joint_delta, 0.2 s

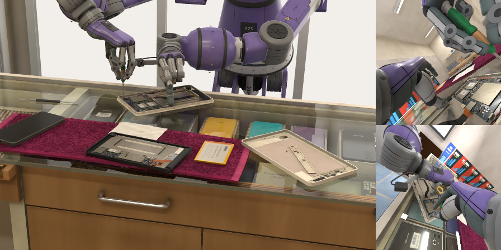R joints 98 45 -49 63 104 -86 -67, 600 -250 65, 10 11 -99, 17 98 13, 2, tips 16 37 124, 24 54 126, 6 55 125, -10 44 56. L joints 90 -12 -80 64 -27 -91 83, 650 -117 46, 71 28 -64, -64 -11 -76, 45, tips 15 -7 123, 15 -90 124, 6 -44 74, -10 -40 66. Torso joints 421. Camera 1964 187 538, -90 -18 -39, -20 98 2

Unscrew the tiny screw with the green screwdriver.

R500499500497500499499502t500499500i500501500m500503500r500500500 L500499499497499501503504t502504500m500500500r500500500
